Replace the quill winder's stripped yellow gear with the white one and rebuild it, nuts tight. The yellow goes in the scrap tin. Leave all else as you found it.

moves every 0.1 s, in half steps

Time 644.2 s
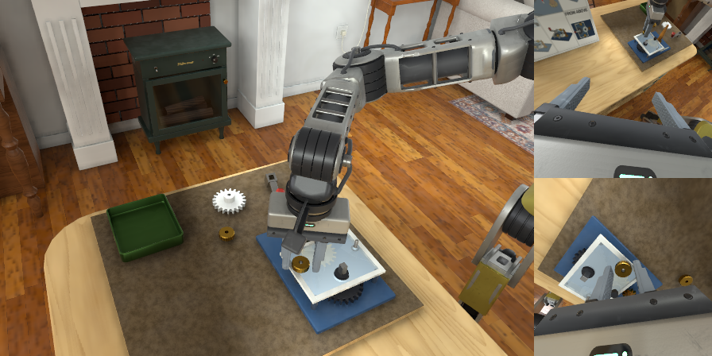C540 R522638358500600500402500519036e548590425 L615591312427567517526504597110e697604272

R500500500500608500500
R500500500500606500500
R500500500500606500500
R500500500500606500500
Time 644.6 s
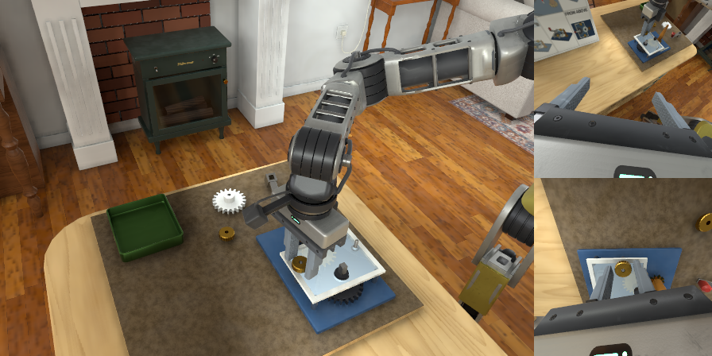C540 R522638358500600500437500578036e549592424 L615591312427567517526504597110e697604272

R500500500500606500500
R500500500500606500500
R500500500500608500500
R500502500500608500500
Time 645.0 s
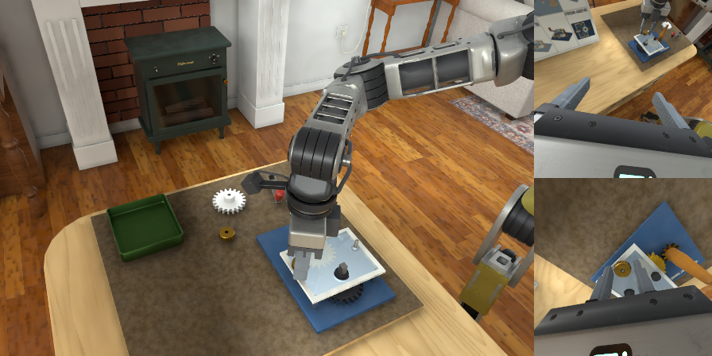C540 R522638358500600500522500598036e549594424 L615591312427567517526504597110e697604272

R500500500500606500500
R500500500500606500500
R500500500500606500500
R502500499500606500500e508520491
